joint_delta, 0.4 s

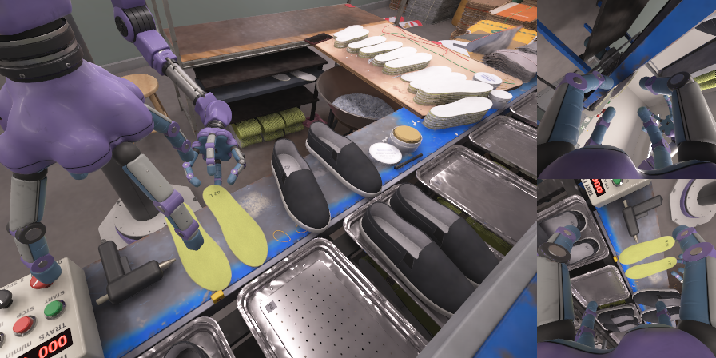R joints 45 -6 73 103 161 13, 693 -199 285, 0 0 -100, -13 99 0, 195, tips 0 -110 179, 109 0 179, 0 109 179, -109 0 179. L joints -6 -2 69 -91 56 -45, 555 42 22, 68 -73 -12, 73 68 0, 70, tips 0 45 179, 45 0 179, 0 -45 179, -45 0 179. Camera 966 -258 564, -40 54 -74, 79 61 1

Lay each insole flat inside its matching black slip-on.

R500500500501500500500 L535479457492489491485t500492500i492500500m500508500r508500500
